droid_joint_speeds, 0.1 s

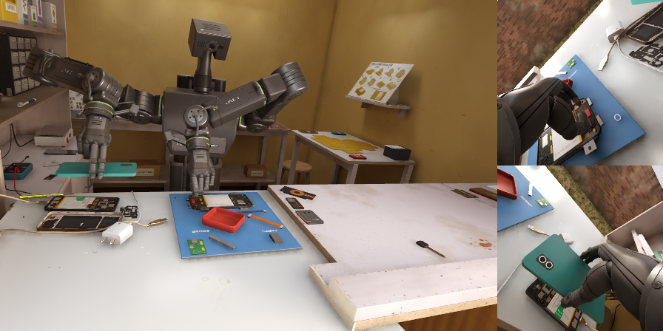R joints 135 58 -124 117 81 -62 50, 518 -239 103, 2 -8 -100, 99 14 1, 72, tips 13 -2 105, 20 82 105, 5 82 105, -9 36 47, -19 35 43. L joints 124 11 -119 109 78 -69 108, 492 -16 31, -1 0 -100, -99 -15 1, 6, tips 14 -26 90, 15 -54 92, 5 -37 63, -8 -34 56, -18 -33 50. Torso joints 666. Base. Camera 1260 -37 375, -93 19 -31, 16 98 12

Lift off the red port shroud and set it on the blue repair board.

[0.00, 0.00, 0.00, 0.00, 0.00, 0.00, 0.00, 0.29, 0.000, 0.000, 0.000, 0.000, 0.000, 0.000, 0.000, 0.000, 0.000, 0.000, 0.000, 0.000, 0.000, 0.000, 0.000, -0.10, -0.04, -0.06, 0.00, -0.13, 0.03, 0.10, 0.92, 0.000, 0.000, 0.000, 0.000, 0.000, 0.000, 0.000, 0.000, 0.000, 0.000, 0.000, 0.000, 0.000, 0.000, 0.000, 0.000, 0.000, 0.000, 0.00]
